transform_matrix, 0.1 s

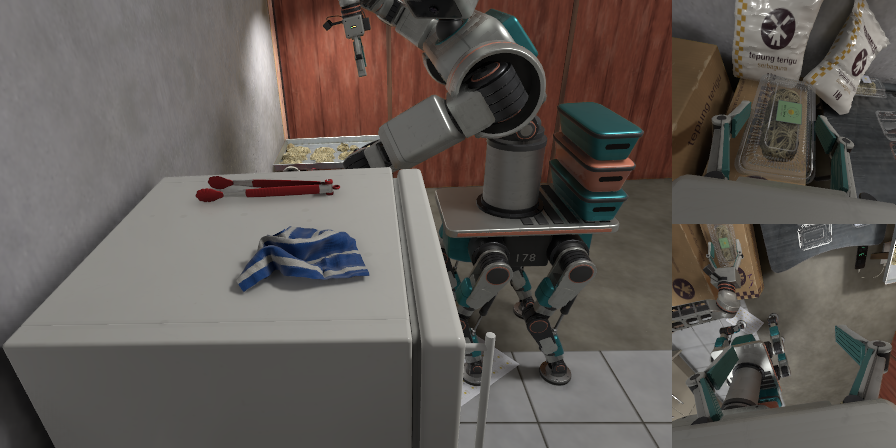R 468 -300 926, -15 0 -99, 0 -100 0, 144. L 666 -105 432, 78 -9 -61, -12 -99 -1, 101. Camera 442 1355 1238, 8 -88 -47, -100 -6 -7
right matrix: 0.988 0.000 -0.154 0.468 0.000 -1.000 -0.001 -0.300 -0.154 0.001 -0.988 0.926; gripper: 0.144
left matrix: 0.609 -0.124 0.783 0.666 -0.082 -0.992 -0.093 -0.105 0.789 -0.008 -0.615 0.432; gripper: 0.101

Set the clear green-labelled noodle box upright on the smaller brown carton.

right matrix: 0.988 0.000 -0.156 0.468 -0.001 -1.000 -0.001 -0.300 -0.156 0.001 -0.988 0.925
left matrix: 0.604 -0.177 0.777 0.673 -0.108 -0.984 -0.140 -0.116 0.789 0.001 -0.614 0.387; gripper: 0.098
